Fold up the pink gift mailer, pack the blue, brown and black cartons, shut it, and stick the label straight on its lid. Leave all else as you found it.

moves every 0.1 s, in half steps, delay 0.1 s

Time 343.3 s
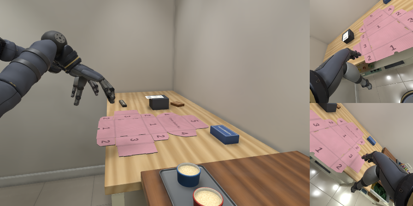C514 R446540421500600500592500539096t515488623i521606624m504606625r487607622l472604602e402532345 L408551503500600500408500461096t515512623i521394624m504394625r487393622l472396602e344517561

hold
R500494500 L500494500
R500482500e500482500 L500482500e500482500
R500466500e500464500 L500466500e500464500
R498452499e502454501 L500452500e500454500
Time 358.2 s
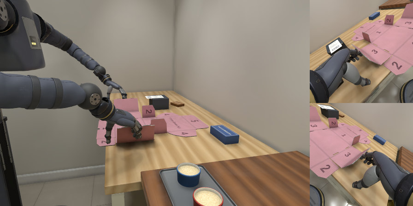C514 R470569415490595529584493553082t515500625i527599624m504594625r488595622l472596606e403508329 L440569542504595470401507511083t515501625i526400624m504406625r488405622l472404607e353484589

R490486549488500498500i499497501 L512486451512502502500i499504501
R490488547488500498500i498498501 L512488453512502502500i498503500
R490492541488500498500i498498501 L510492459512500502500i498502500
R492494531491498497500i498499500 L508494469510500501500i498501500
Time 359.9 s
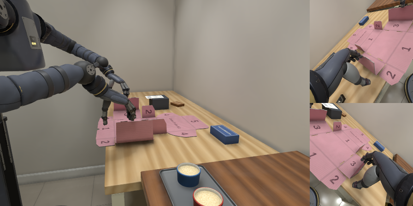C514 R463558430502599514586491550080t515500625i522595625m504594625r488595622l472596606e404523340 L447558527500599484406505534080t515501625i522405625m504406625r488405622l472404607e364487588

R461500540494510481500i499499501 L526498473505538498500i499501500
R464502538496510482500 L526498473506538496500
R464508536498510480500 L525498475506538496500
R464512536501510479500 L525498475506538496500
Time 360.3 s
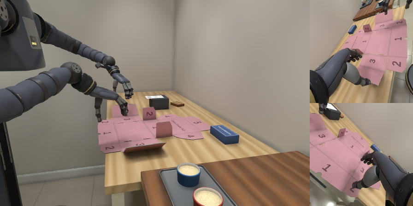C514 R455558438516598510588481544079t515500625i521594626m504594625r488595622l472596606e396534350 L453558521498599489420505559080t515501625i521406625m504406625r488405622l472404607e374489585

R467514535505510480500 L526496473506538496500
R470516532506510481500 L526496473506538496500
R471518530506510481500 L526496473506538496500
R470516532506510481500 L524498472506538496500
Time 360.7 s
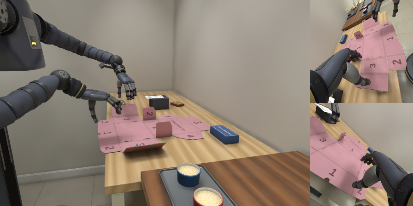C514 R449561446531594511587467536079t515500625i521594626m504594625r488595622l472596606e384541357 L459557516498600493439504579080t515501625i521406625m504406625r488405622l472404607e384492582

R470516532507508479500e446514528 L525500470506538496500
R470518532507508479500e449510527 L531502466508538496500
R471520530506508481500e450510529 L539508448505532498500
R471520530506510481500e451510532 L545520431505524498500
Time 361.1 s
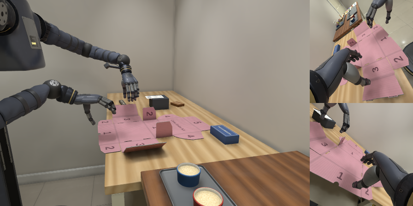C514 R443565453545588514584453528079t515500625i521594626m504594625r488595622l472596606e372544364 L465557509500600498464502593080t515501625i521406625m504406625r488405622l472404607e396495574

R474526527507508479500 L540548431503514499500
R477536524507508479500 L530574443
R482550517506504483500 L515596467e524544455
R490556509505502485500 L505600491
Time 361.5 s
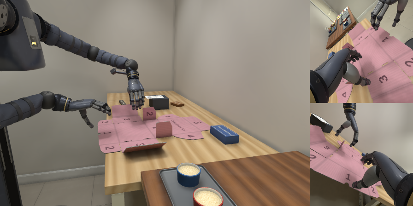C514 R438571458558580515577440521079t515500625i521594626m504594625r488595622l472596606e365545369 L472569496500600499473501596080t515501625i521406625m504406625r488405622l472404607e406503563

R497540501 L499570502
hold
L500502500501500498500
hold
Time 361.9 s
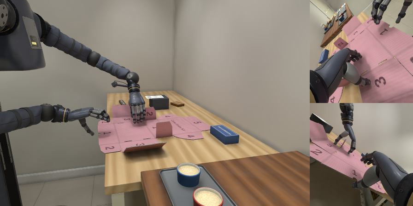C514 R438578459562577516574436520079t515500625i521594626m504594625r488595622l472596606e365545369 L473581496500600499472501596080t515501625i521406625m504406625r488405622l472404607e406507560

R500500500
hold
R504502495500498500500 L504502489500498500500
R511506480500496500500 L509506467500494500500
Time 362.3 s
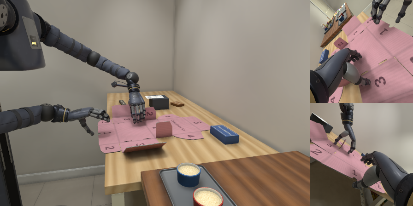C514 R438578459562577516574436520079t515500625i521594626m504594625r488595622l472596606e366545369 L473581495500600499472501596080t515501625i521406625m504406625r488405622l472404607e406507560

R517510468500496500500 L514512448500492500500
R519512464500494500500 L516514442500492500500
R523514457501494498500 L514514452500492500500
R529518446501492498500 L508514477
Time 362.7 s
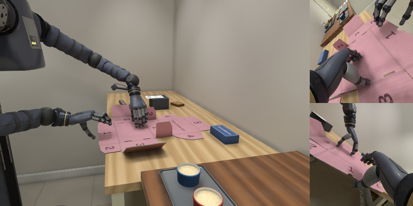C514 R442580451562577519573436523079t515500625i521594626m504594625r488595622l472596606e369542361 L476584484500600499466501594080t515501625i521406625m504406625r488405622l472404607e411510553

R531516452500492500500 L501514496
R533508477 L497518503
R530502500 L499522504m499497501
R521498507
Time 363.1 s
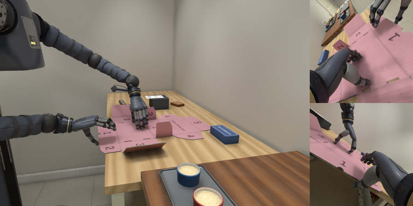C514 R448582445561576521572436525079t515500625i521594626m504594625r488595622l472596606e374540356 L476584483501600499465501594080t515503624i521406625m505409625r488405622l472404607e411510552

R513492505 Lt500498500m499495501
R509484503 Lt500497500
R509476503 Lm499494501
R509468503e511498491 Lm499494501
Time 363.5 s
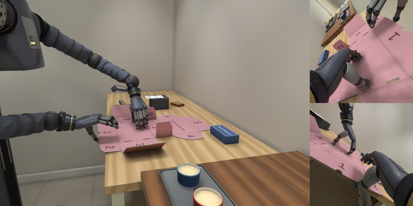C514 R450579446561577521572436525082t515496624i521594626m504594625r488595622l472596606e375540356 L476584483501600499465501594080t515502624i521406625m504408625r488405622l472404607e411510552

R515462505499500502500t500504500e515498493 Lt499497501m499493501
R525458508497500508500
R535456510496500511500t501506501 Lt499496501m499493501
R544460515497500514500t502507501 Lm499492501
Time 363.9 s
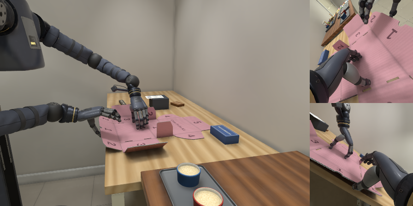C514 R453571447557579520575439526083t514496624i521594626m504594625r488595622l472596606e379540355 L477584483501600499465501594079t515501624i521406625m504407625r488405622l472404607e411510552

R555466519497500516500t502507501
R564474522494500519500t502508501 L497522503
R570486524493500521500t502509502e580508532 Lm500492501
R572500525493500521500e579504533 Lt499498500
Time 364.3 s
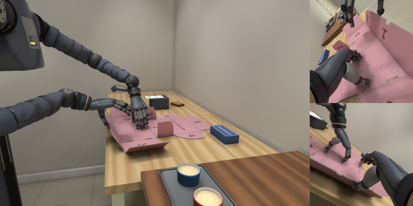C514 R464566450547587516582450529083t514496624i521594626m504594625r488595622l472596606e392542360 L477584483501600499465501594079t515500625i521406625m503406625r488405622l472404607e411510552

R569510521494500517500t503510502e567502533
R561516519e547502529 Lm501493501
R552522516 Le499504497
R542526512t502507500
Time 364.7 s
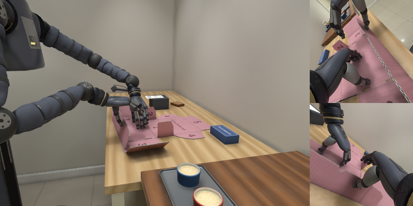C514 R476568454540591514585458530079t515500625i521594626m504594625r488595622l472596606e403542366 L477584483501600499465501594079t515500624i521406625m503406625r488405622l472404607e412510552

R533526509t502507500 Lm501493501
R523520506 Lt498498500m501493501
R518514504
Lm502494501
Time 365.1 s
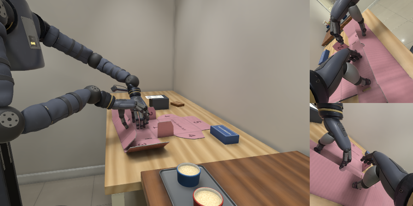C514 R480571456540591514585458530081t515498624i521594626m504594625r488595622l472596606e405542368 L477584483502600499465502594080t515500624i521406625m503404626r488405622l472404607e412510552

R510512501 Lm502496500
hold
Lm501498500
R494502494501500498500 Lt499498501m501500501
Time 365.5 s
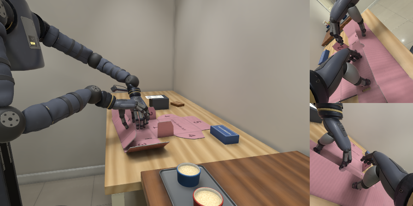C514 R480571456539591514586458530081t515498624i521594626m504594625r488595622l472596606e405542368 L477584483501600499465501594082t515501624i521406625m504402625r488405622l472404607e412510552

R463482479502496494500t502510502
R437472462503494492500t501508501 Lm501501501
R427478448503496491500e440478429 Lm500498500
R438486434501498496500t499501500e451466422 Lt499493500i500503500m499501500
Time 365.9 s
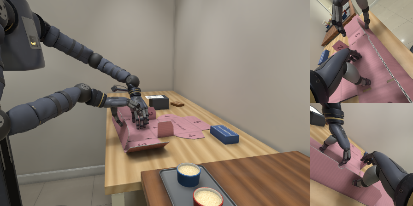C514 R468566448543589517583454532072t517507625i521594626m504594625r488595622l472596606e396540358 L477584483501600499465501594082t516501625i521406625m505402625r488405622l472404607e412510552

R464488418496498511500t498498500e485444413 Lt500487501i500507501m499503500
R486490404490498522500t498494500e513424407 Lt500481501i500509501m500505501
R494496399489498526500t499494499e517410407 Lt501484501i500506501
R491506397490500524500t499495499e511402413 Lt500487500i500504500
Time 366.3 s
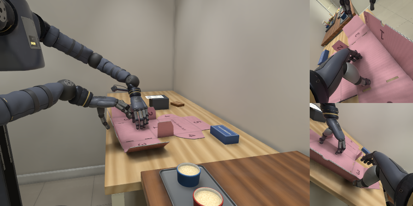C514 R462563429532594513587465535077t515502625i521594626m504594625r488595622l472596606e396525339 L477584483501600499465501594077t515498625i521410626m504403625r488405622l472404607e412509552

R487512401490500522500 Lt500490500m500504500
R485522408491500520500 Lt500494500i500501500
R477540425494500517500 Lt500497500i500499500m500504500
R469554460496500511500 Lt500499500i500498500
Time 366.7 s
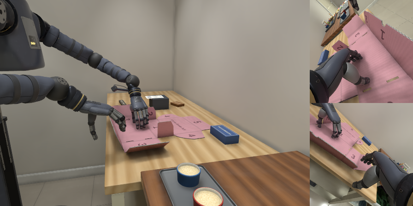C514 R457568409518598508591480537079t515500624i521594626m504594625r488595622l472596606e395505325 L477584483501600500465501594073t515496625i521411626m504404625r488405622l472404607e412509552

R468558514 Lt500501500i500497500
R474546544
R487524532 Lt500502500i500496500
Lm500501500
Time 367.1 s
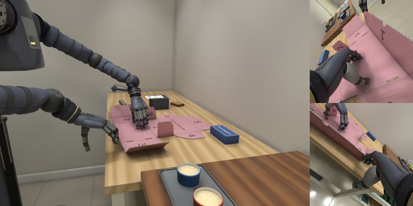C514 R452577413517598507591481536079t515500624i521594626m502594625r487595622l472596606e391513329 L477584483501600499465501594073t515496624i521411626m504405625r488405622l472404607e412510552

Lt500503500
hold
R513502511499498504500m503500500 Li500496499
R536500519497498508500m504500500
